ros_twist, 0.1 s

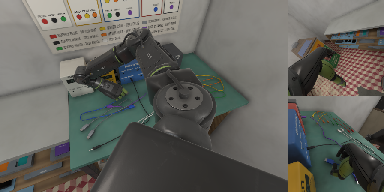R 364 -475 25, -1 -44 -90, -100 1 0, 13, tips 17 27 106, 17 67 107, 6 43 74, -10 40 66, -22 39 59. L 332 327 258, 0 0 -100, -100 0 0, 96, tips 15 12 123, 21 -106 124, 4 -106 125, -13 -107 122, -28 -104 102. Base. Head -67 50. Camera 52 -71 578, 26 -60 -76, -92 -39 0

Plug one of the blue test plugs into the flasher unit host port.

right_twist: {linear: {x: -0.002, y: -0.042, z: -0.069}, angular: {x: 0.00, y: 0.00, z: 0.00}}
right_gripper: {position: 0.013}
right_thumb: {thumb_x: 0.000, thumb_y: 0.000, thumb_z: 0.000}
right_index: {index_x: 0.000, index_y: 0.000, index_z: 0.000}
right_middle: {middle_x: 0.000, middle_y: 0.000, middle_z: 0.000}
right_ring: {ring_x: 0.000, ring_y: 0.000, ring_z: 0.000}
right_little: {little_x: 0.000, little_y: 0.000, little_z: 0.000}
left_twist: {linear: {x: 0.000, y: 0.000, z: 0.000}, angular: {x: 0.00, y: 0.00, z: 0.00}}
left_gripper: {position: 0.096}
left_thumb: {thumb_x: 0.000, thumb_y: 0.000, thumb_z: 0.000}
left_index: {index_x: 0.000, index_y: 0.000, index_z: 0.000}
left_middle: {middle_x: 0.000, middle_y: 0.000, middle_z: 0.000}
left_ring: {ring_x: 0.000, ring_y: 0.000, ring_z: 0.000}
left_little: {little_x: 0.000, little_y: 0.000, little_z: 0.000}
cmd_vel: {linear: {x: 0.000, y: 0.000}, angular: {z: 0.00}}
head: {pan: 0.00, tilt: 0.00}
